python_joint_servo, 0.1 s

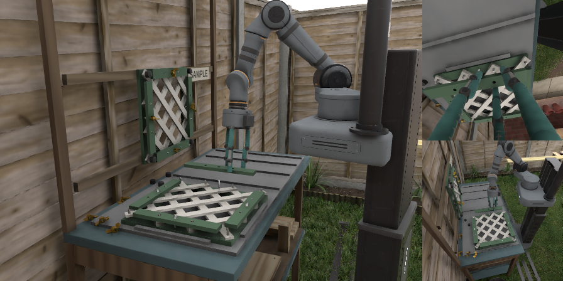R joints 60 -96 37 124 30 20 -134, 378 104 111, -3 19 -98, -75 -65 -10, 51. Torso joints 863. Base. Camera -268 1095 476, 58 -78 -22, -80 -60 -1
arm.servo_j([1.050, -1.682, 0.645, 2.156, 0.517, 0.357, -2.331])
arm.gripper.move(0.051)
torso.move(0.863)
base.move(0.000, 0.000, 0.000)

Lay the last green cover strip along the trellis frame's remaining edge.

arm.servo_j([1.107, -1.738, 0.721, 2.109, 0.600, 0.342, -2.418])
arm.gripper.move(0.042)
